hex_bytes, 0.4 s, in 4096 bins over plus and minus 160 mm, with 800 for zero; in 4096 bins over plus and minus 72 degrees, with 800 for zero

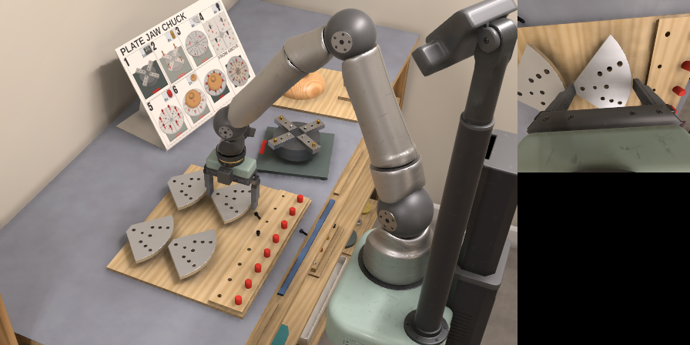R -62 1166 1285, 0 100 0, 92 0 -40, 108. Base. Camera 1205, 0 65 76, 100 0 0

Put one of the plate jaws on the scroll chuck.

80D7FF8018007FF7F162E800800800
